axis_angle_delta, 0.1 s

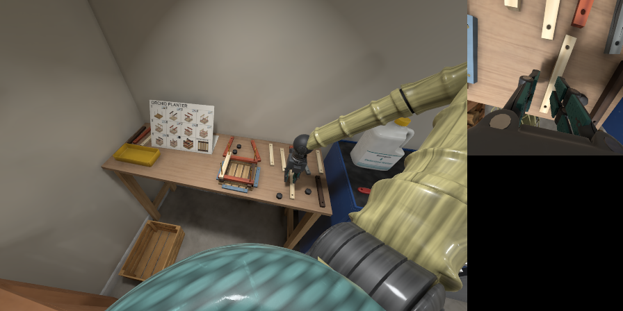R 460 -546 67, 0 1 -100, -65 -76 -1, 31. Base. Head -27 46. Camera 123 -43 782, 62 -31 -72, -45 -89 0

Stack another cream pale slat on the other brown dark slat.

position: -1.2 -1.2 -1.1; rotation: -0.99 0.12 -0.02 0.3
base: 0.0 0.0 0.0
